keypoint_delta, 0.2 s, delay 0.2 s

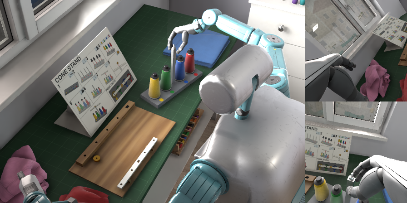R 102 1084 1483, -34 87 -36, -72 1 70, 24, tips 16 27 124, 24 66 125, 6 66 125. L -348 1037 690, -19 93 31, 53 36 -77, 96, tips 15 12 123, 21 -106 124, 4 -106 125. Base. Camera 2034, 0 69 73, 100 0 0

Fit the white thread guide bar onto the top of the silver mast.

R500432500504499497498499503t499500500i500501500m500500500 L500500500
